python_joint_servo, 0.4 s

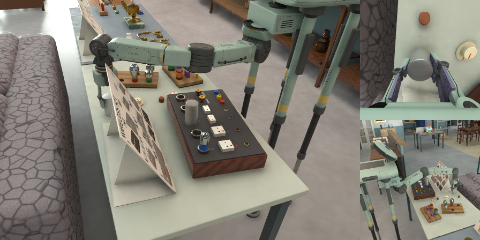R joints -29 100 94 62 80 91 44, 875 -21 62, 0 0 -100, -97 -23 0, 45. Torso joints 615. Base. Camera 960 1015 727, -29 -75 -60, -94 34 3
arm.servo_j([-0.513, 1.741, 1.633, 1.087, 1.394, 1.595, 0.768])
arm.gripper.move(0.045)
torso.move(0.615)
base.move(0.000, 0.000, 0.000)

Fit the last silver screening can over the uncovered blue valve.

arm.servo_j([-0.503, 1.784, 1.609, 1.057, 1.368, 1.642, 0.782])
arm.gripper.move(0.034)
